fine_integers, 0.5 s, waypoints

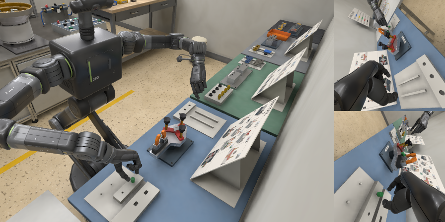R 510 -257 922, 45 -4 -89, 9 100 0, 14, tips 15 26 125, 15 68 125, 7 44 74, -10 41 66, -22 39 60. L 489 262 1005, 41 11 -91, -26 97 0, 29, tips 15 -16 125, 15 -77 125, 7 -43 74, -10 -40 66, -22 -39 59. Base. Camera 847 -593 1613, -42 66 -63, 81 58 7
50954,-25655,92244,1235,26732,-235,1428,1489,2640,12470,1475,6779,12535,659,4358,7383,-1007,4062,6647,-2160,3873,5963,48944,26198,100473,-3496,26859,776,2933,1512,-1614,12463,1512,-7747,12531,651,-4347,7434,-1011,-4020,6619,-2170,-3907,5911,0,0,0

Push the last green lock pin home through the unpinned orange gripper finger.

50909,-25654,90200,1228,26722,-248,862,1489,3140,12470,1475,6379,12535,650,4339,7387,-1014,4069,6588,-2132,3867,5965,48954,26198,100459,-3495,26860,777,2963,1526,-1599,12463,1517,-7761,12456,649,-4409,7451,-1025,-3957,6584,-2140,-3929,5861,3,1,-2
